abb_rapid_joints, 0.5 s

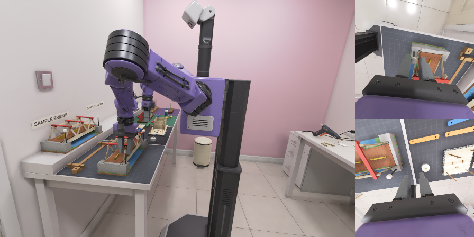R joints 128 49 53 130 81 83 44, 379 -160 162, 0 0 -100, 5 -100 0, 25. L joints 134 52 36 136 -65 -72 4, 359 204 114, 3 2 -100, 100 5 3, 25. Torso joints 752. Base. Camera 47 855 449, 13 -96 -25, -99 -14 5
T_ROB_R: MoveAbsJ [127.9,48.7,52.5,129.9,80.7,82.7,43.7], vmax, fine, tool0;
T_ROB_R: g_MoveTo 25.4;
T_ROB_L: MoveAbsJ [134.4,52.2,35.7,136.5,-65.2,-72.3,3.9], vmax, fine, tool0;
T_ROB_L: g_MoveTo 25.4;
Set_torso [752.2];
Set_base [0.0,0.0,0.0];

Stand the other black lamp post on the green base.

T_ROB_R: MoveAbsJ [127.8,48.6,52.5,129.9,80.7,82.6,43.8], vmax, fine, tool0;
T_ROB_L: MoveAbsJ [143.9,57.3,36.8,137.6,-53.7,-81.6,1.5], vmax, fine, tool0;
